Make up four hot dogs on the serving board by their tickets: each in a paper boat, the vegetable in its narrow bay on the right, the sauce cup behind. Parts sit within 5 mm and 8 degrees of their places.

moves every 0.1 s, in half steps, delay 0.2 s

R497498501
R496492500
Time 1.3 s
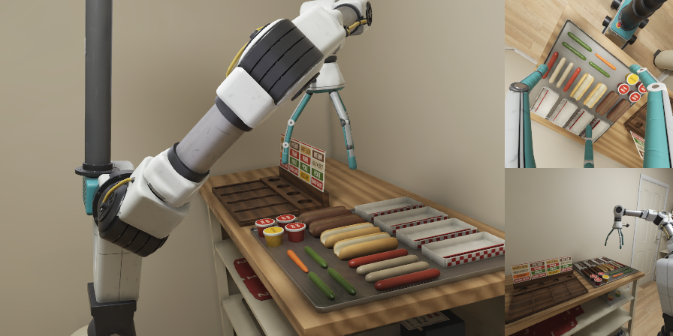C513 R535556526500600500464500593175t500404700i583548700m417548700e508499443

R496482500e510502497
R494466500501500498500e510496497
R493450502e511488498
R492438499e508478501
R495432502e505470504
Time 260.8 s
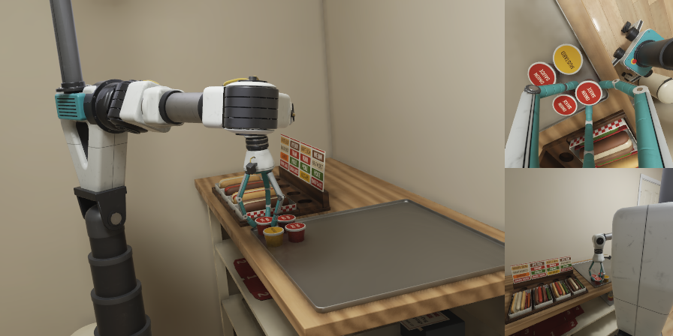C513 R495607582500600500429500570047t500470699i525514699m474515699e494520494

R496430500
R497448501
hold
hold
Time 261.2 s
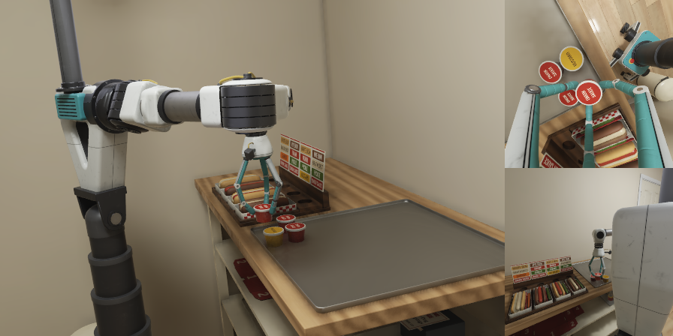C513 R495597582500600500429500570047t500470699i525514699m474515699e493518493

hold
Rm507495498
hold
R500490506
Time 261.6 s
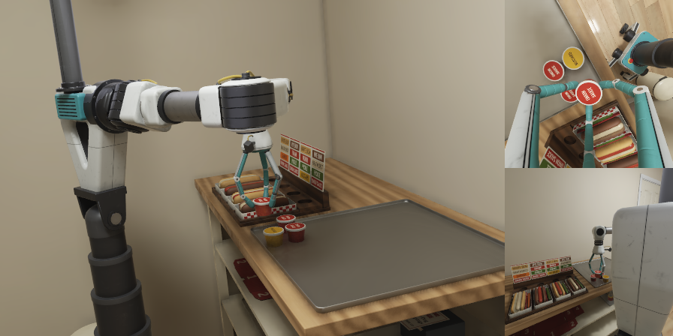C513 R495595582500600500429500570047t500470699i525514699m474515699e493518493

R508478518
R519472539
R534474562
R547482584499500497500
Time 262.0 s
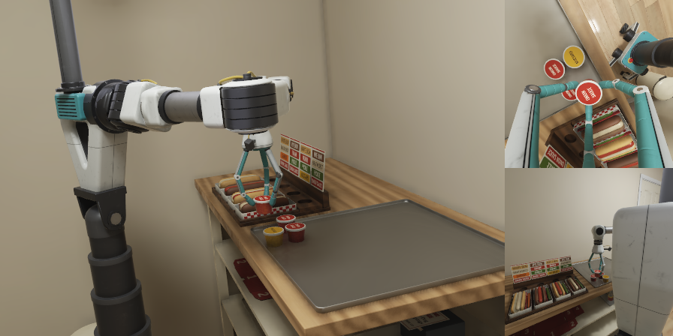C513 R497593584500600500429500570047t500470699i525514699m474515699e495520496

R558490601e567538594
R562496612e565536604
R565500615e559530610
R567502616500500496500e552528612
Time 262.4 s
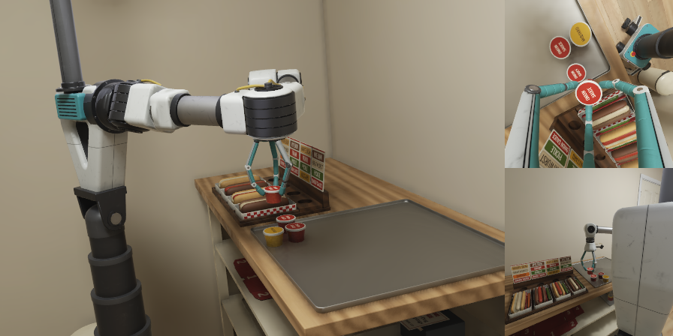C513 R506591599500600500429500570047t500470699i525514699m474515699e506526511

R567502616e544524609
R565504615e537522610
R564510612e530518606
R556522600501500496500
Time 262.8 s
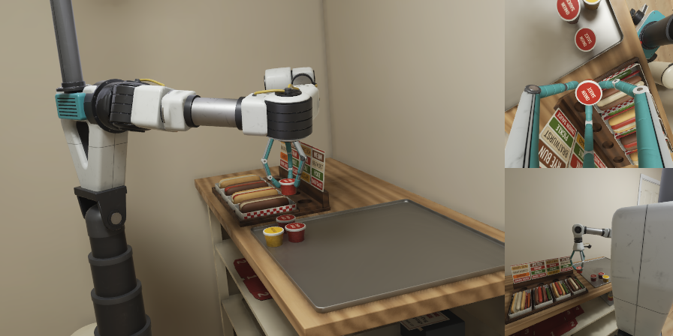C513 R518592617501600499429502570047t500470699i525514699m474515699e515531530

R545538579
R529548552
R513546527
R505536510i494496499
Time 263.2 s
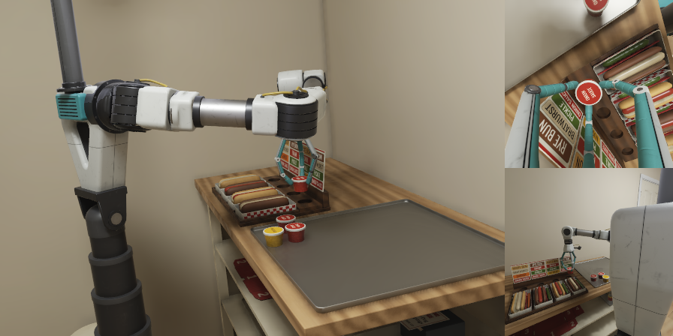C513 R526597632502600499429502570047t500470699i525514699m474515699e518534544

R499522504501500498500
R497512501
hold
hold
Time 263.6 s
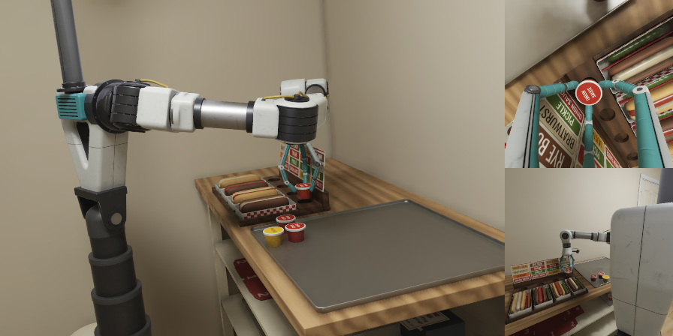C513 R527602633503600499429502570047t500470699i525514699m474515699e518536545

hold
R496498499
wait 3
R497510503
R497522503499500502500
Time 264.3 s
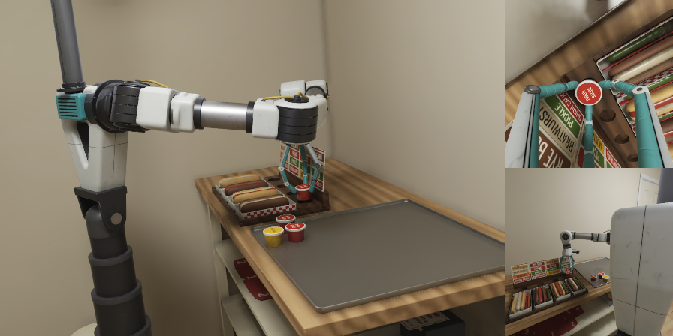C513 R527603633503600500429502570047t500470699i525514699m474515699e517536545

R497530503
R497526501
R497516501
hold
